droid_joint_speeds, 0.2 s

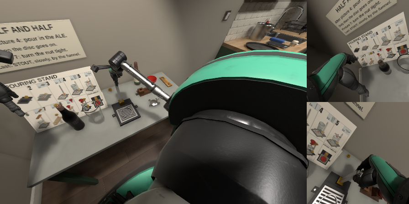R joints 29 30 -11 97 17 -83 31, 572 -319 209, 2 2 -100, 94 -33 1, 2, tips 15 34 124, 16 59 125, 7 45 62, -10 43 56, -22 42 51. L joints 57 11 -36 91 19 -99 35, 584 63 331, 0 0 -100, -100 0 0, 96, tips 15 12 123, 21 -106 124, 4 -106 125, -13 -107 122, -28 -104 102. Torso joints 322. Base. Head -50 47. Camera 73 -61 626, 40 -53 -75, -77 -64 4

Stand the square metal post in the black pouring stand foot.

[0.00, 0.00, 0.00, 0.00, 0.00, 0.00, 0.00, 1.00, -0.021, -0.136, 0.060, -0.029, 0.135, 0.072, 0.000, 0.000, 0.000, 0.000, 0.000, 0.000, 0.000, 0.000, 0.000, 0.00, 0.00, 0.00, 0.00, 0.00, 0.00, 0.00, 0.00, 0.000, 0.000, 0.000, 0.000, 0.000, 0.000, 0.000, 0.000, 0.000, 0.000, 0.000, 0.000, 0.000, 0.000, 0.000, 0.000, 0.000, 0.000, 0.00, 0.00, 0.00]
